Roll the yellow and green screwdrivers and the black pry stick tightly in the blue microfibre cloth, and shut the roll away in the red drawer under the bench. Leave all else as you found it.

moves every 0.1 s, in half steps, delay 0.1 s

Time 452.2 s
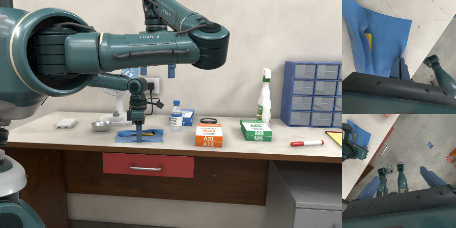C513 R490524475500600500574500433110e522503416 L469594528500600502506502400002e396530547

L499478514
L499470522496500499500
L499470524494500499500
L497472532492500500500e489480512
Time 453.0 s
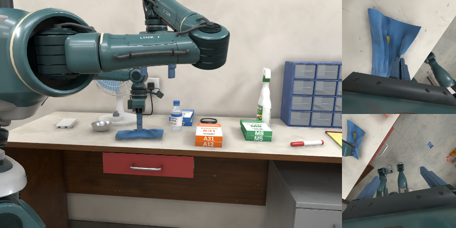C513 R490524475500600500574500433110e522503416 L468585539500600492506492401002e393526551

L499496543492500498500
L497502542492500500500
L497504540492500500500
L498506538494500499500
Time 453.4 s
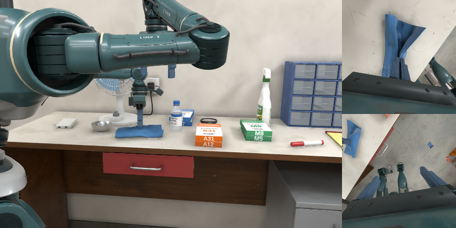C513 R490524475500600500574500433110e522503416 L468584547501599486506486401002e392525551

L498508536496500499500
L499508534496500499500
L498506528496500499500
L499504516
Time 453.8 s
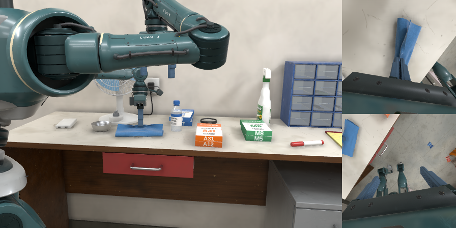C513 R490524475500600500574500433110e522503416 L467585556501598481506481402002e393526551

hold
hold
hold
L500500500498500502500
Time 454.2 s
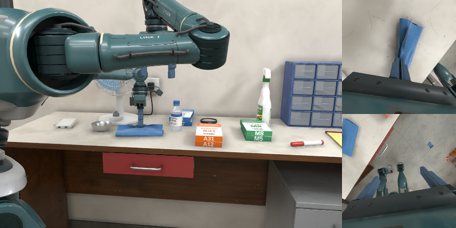C513 R490524475500600500574500433110e522503416 L467586558502598480506480402002e393526551

hold
L502500500500500500500
hold
hold
hold
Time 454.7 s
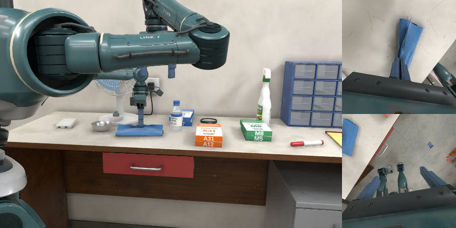C513 R490524475500600500574500433110e522503416 L467586558501598479506479402002e394526550

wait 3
L498506508498500500500
L498512518
L498514520498500500500
L499512516498500500500
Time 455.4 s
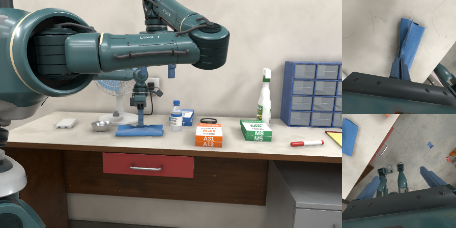C513 R490524475500600500574500433110e522503416 L467587560501598479506478403002e394526550

L500508510
hold
hold
hold
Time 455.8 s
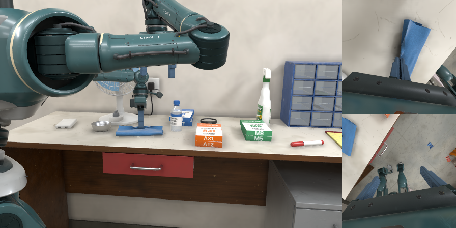C513 R490524475500600500574500433110e522503416 L467589562502597478506478403002e395527549

hold
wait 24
L500500500500500500511
hold
hold
